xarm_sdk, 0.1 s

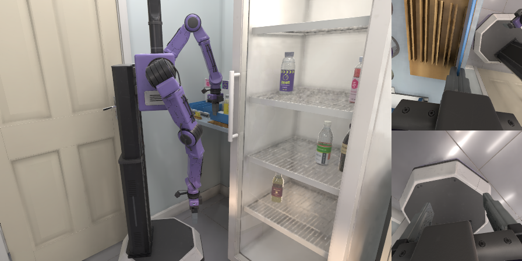R 200 -89 469, 0 0 -100, 0 -100 0, 94. L 376 228 969, 0 0 -100, -83 -56 0, 3. Base. Camera 109 -1268 1341, 9 95 -30, 99 -10 -2
right.set_servo_cartesian([199.6, -89.4, 468.8, 180.0, 0.1, 0.0])
right.set_gripper_position(850)
left.set_servo_cartesian([375.6, 228.1, 969.1, -179.9, -0.1, -55.7])
left.set_gripper_position(26)
base.move(0.0, 0.0, 0.0)

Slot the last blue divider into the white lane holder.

right.set_servo_cartesian([199.3, -89.4, 469.0, 180.0, 0.0, 0.0])
left.set_servo_cartesian([367.2, 241.1, 998.0, -179.9, -0.1, -48.2])
left.set_gripper_position(0)
